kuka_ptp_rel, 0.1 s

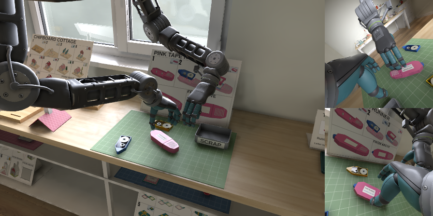R joints 11 28 -67 102 22 -43 8, 294 32 98, -8 5 -100, 53 85 0, 65, tips 15 7 125, 21 87 126, 4 87 125, -12 87 122. L joints 15 21 -36 82 70 -74 -84, 400 63 123, -4 -13 -99, 25 96 -14, 64, tips 15 -8 125, 21 -86 126, 4 -86 125, -12 -87 122. Torso joints 675. Base. Camera 572 -697 593, -31 82 -48, 93 37 2

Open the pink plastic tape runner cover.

R: PTP_REL {A1 0.10, A2 -1.10, A3 -1.02, A4 -2.36, A5 0.15, A6 1.45, A7 -1.22}
R: GRIP(64.8)
L: PTP_REL {A1 2.48, A2 -2.53, A3 -2.07, A4 -6.48, A5 0.56, A6 -1.73, A7 -6.47}
L: GRIP(64.0)
